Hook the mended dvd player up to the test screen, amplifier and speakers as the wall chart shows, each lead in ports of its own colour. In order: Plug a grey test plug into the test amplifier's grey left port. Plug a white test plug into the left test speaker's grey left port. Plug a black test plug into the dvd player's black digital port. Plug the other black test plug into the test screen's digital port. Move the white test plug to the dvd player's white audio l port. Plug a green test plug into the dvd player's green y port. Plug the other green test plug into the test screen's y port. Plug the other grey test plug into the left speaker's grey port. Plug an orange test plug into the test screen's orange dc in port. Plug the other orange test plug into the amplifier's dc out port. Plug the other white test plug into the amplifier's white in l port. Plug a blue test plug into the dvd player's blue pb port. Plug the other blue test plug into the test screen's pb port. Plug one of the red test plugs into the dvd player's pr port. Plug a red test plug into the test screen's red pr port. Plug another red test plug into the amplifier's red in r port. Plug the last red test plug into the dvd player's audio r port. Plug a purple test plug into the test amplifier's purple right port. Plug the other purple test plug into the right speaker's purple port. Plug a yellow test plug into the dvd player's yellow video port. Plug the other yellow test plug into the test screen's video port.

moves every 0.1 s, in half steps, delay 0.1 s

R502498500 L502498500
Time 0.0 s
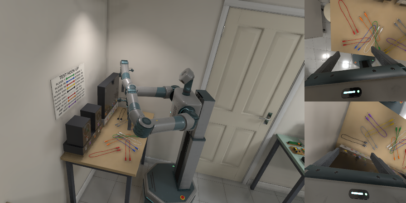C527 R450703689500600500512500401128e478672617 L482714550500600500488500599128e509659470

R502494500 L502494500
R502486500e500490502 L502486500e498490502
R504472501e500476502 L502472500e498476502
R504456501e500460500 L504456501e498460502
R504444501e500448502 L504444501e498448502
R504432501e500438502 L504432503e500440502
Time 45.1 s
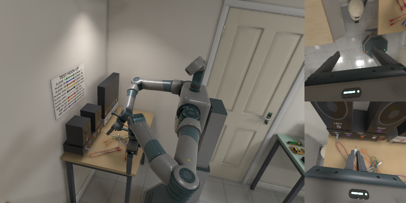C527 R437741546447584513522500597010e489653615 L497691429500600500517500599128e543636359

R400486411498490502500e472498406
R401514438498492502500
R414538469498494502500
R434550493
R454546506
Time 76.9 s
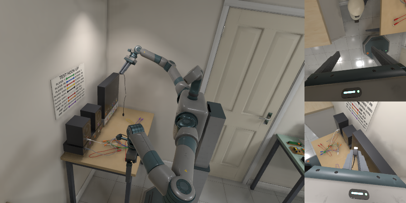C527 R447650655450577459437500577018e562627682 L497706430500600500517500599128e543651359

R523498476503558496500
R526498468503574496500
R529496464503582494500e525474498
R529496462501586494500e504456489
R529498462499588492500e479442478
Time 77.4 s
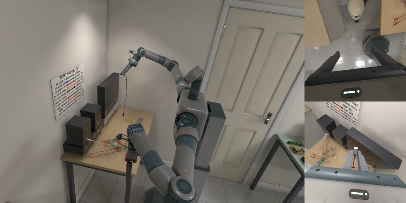C527 R452650650440579487478500598018e569623683 L497706430500600500517500599128e543650359

R529498460498592489500e457428466
R531498461498598489500e435418454
R534498459496604489500e419408439
R536498458496608489500e406404425
R538502458492616490500e396406411
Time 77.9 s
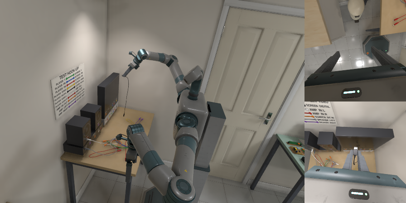C527 R458650641450583524545501589018e557607673 L497706430500600500517500599128e543651359

R541508461492626490500e391418404
R540528483489620492500e406450423
R532552516491606494500e429486453
R522570561492574497500
R511580597492540499500
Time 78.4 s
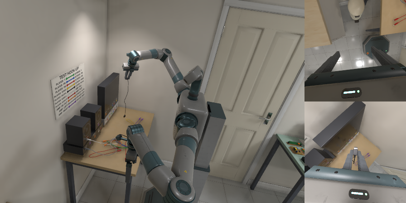C527 R465655637487588546596500528018e541598660 L497706429500600500517500599128e543650359

R505586621494512499500
R500590628496496501500
R497596621498484502500e543570556
R496604613500472502500
R494612603500460500500
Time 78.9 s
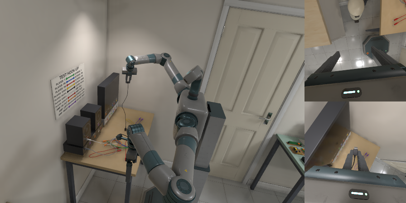C527 R464677664489590543597500524018e548612672 L497706430500600500517500599128e543650359

R496618595502452500500e557598557
R495622586504448503500e560604553
R494624582505444505500e563596546
R493626576507442507500e564586538
R490628569508442510500e560586531
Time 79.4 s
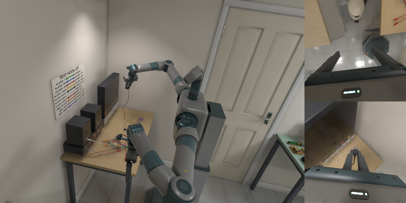C527 R462700681476589539584499554018e560631683 L497706430500600500517500599128e543651359

R485630562510442512500e556586526
R482630558510440514500e549574519
R480630555511440516500
R480632553511440518500
R479632549511440518500
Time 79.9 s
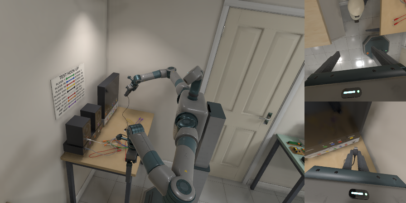C527 R459728694455584530556500583018e570647687 L497706430500600500517500599128e543651359

R478632547509440520500
R470626542507448517500
R461620536505458517500e441558488
R450606530504472513500e428566481
R445590523502484511500e425570477
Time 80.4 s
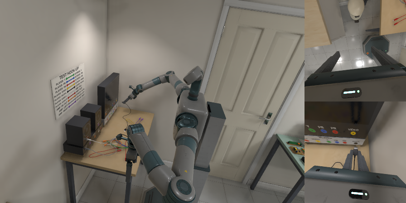C527 R453755703438577514522500598018e563658685 L497706430500600500517500599128e543651359

R449570515503492509500e433564476
R456552509
R471532505
R484516501
hold
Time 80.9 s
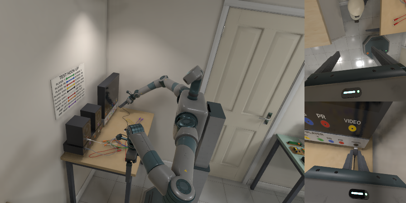C527 R444769706434575511517500599018e554667681 L497706430500600500517500599128e543651359

hold
hold
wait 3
R498496498
R494498499
R492498501
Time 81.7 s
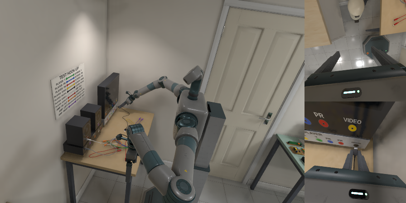C527 R443769706434574511517500599018e553668681 L497706430500600500517500599128e543651359

R490498500
R488496500
R488496500
R490498500
R487498502
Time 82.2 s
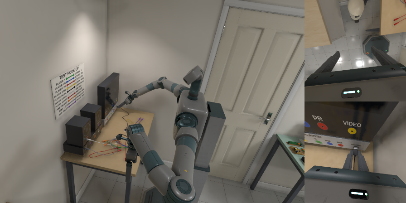C527 R441769707434575511517500599018e552670680 L497706430500600500517500599128e543651359

R484498501
R481496503
R477496504
R500500500500500502500
R500496498
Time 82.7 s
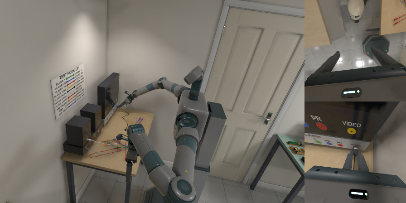C527 R440770707436576511517500599018e550671680 L497706430500600500517500599128e543651359

hold
hold
hold
hold
R503492494
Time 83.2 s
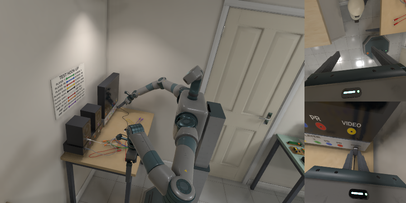C527 R440770707435575511517500599018e551670680 L497706430500600500517500599128e543651359

R503492494502500502500
hold
hold
R505490495500500502500
hold
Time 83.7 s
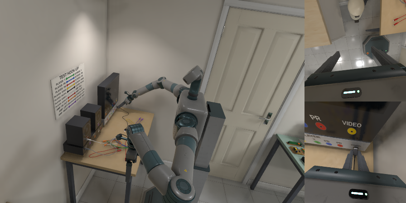C527 R440770707435575512517500599018e551669680 L497706430500600500517500599128e543651359

hold
hold
R503492496
R498492498
R494492499
R490492498
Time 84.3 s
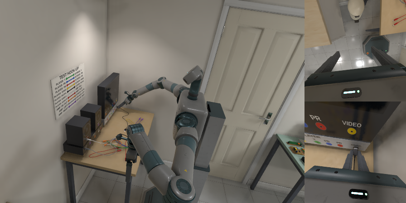C527 R440770707435575511517500599018e551670680 L497706430500600500517500599128e543651359

R488492500
R490492500
R492492499
hold
R492494497499500504500
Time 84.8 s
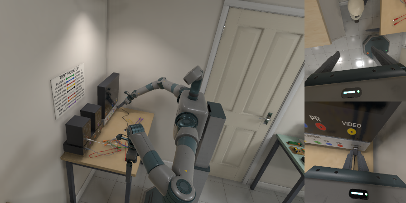C527 R440770707436576511517500599018e550670680 L497706430500600500517500599128e543651359

R492494497497500504500
hold
hold
R494496497
R495496495499500504500
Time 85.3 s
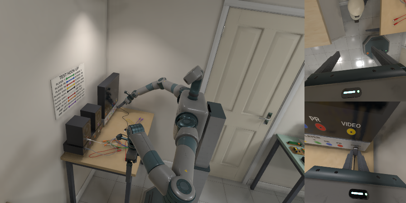C527 R440770707435576510517501599018e551671680 L497706430500600500517500599128e543651359

R493494493
R494494497499500504500
hold
hold
R494496497
hold
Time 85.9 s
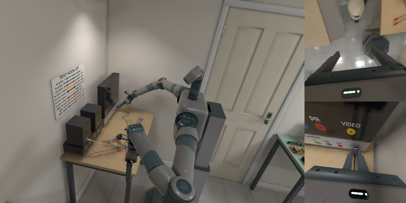C527 R440770707435575510517502599018e551671680 L497706430500600500517500599128e543651359

R495494495
R495492495
R494492497
hold
R496494499
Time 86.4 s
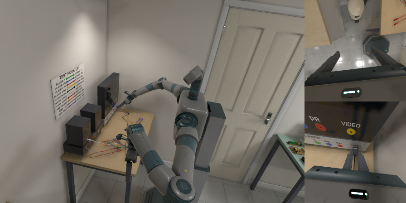C527 R440770707435576510517502599018e551671680 L497706430500600500517500599128e543651359

hold
R494496497
hold
hold
R494498497
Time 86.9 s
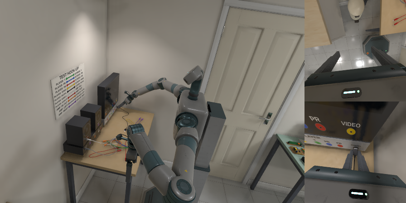C527 R440770707435575510517502598018e551671680 L497706430500600500517500599128e543651359

hold
R495498493
R493496493
hold
R495496491
R495494491
R493492491
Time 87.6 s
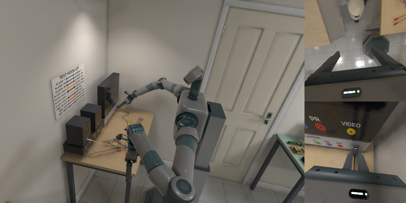C527 R440770707435575511518501598018e551671680 L497706430500600500517500599128e543651359

hold
R495490491
R495490493
R493488493
R493488495
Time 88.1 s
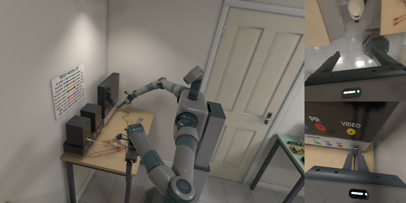C527 R440770707435576511518501598018e551670680 L497706430500600500517500599128e543651359

hold
R494488497
hold
R494490499
hold
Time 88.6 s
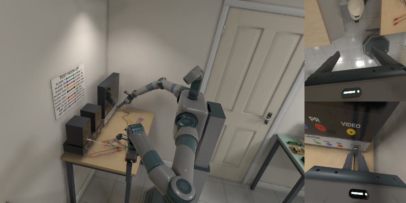C527 R440770707436576510517502599018e551671680 L497706430500600500517500599128e543651359

R494492501
hold
R494494501
R494496501
R494498501
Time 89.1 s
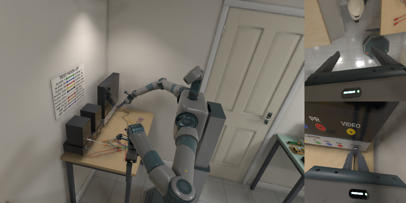C527 R440770707435576510517502599018e551672680 L497706430500600500517500599128e543651359

R494498499
R494500499
R494500497
R494502497
R495502495
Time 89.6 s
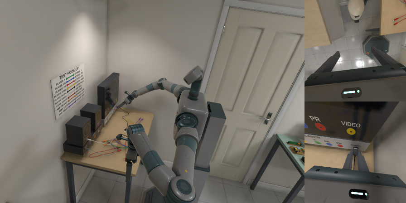C527 R440770707435575510517502599018e551672680 L497706429500600500517500599128e543651359

R495502493
R495502491
hold
R494502489
R494500487
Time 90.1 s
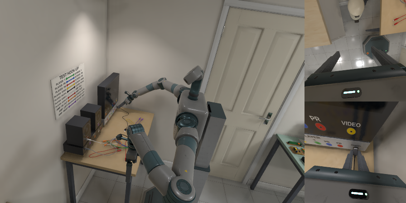C527 R440770707434575511518501598018e551671680 L497706430500600500517500599128e543651359

R494498487
R495498485
R495496485
R495494483
R495492485
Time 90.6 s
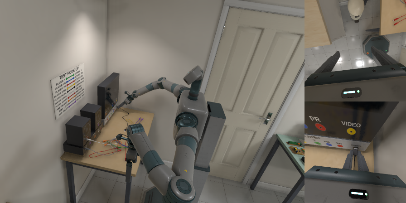C527 R440770707435575511518501598018e550670680 L497706430500600500517500599128e543651359

hold
R493488483
R493488484
R494486487
R494484487
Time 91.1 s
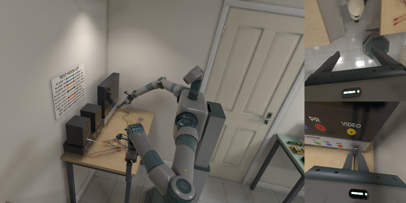C527 R440770707436576511519501598018e550669680 L497706430500600500517500599128e543651359

R492484488
R492484490
R493484493
R493488495503498507500
R492490497
